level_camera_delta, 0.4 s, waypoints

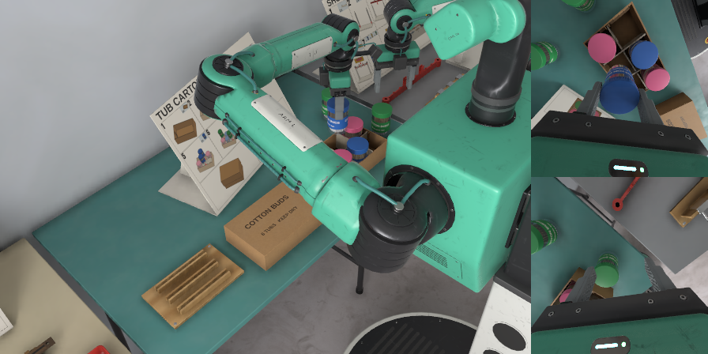R 292 899 1302, 0 100 -1, 99 0 11, 78. L 126 856 1157, 1 100 -1, 1 -1 -100, 55. Base. Camera 1028, -4 68 73, 100 7 0

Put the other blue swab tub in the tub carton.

R500500500 L503543499501500499494 B500500500
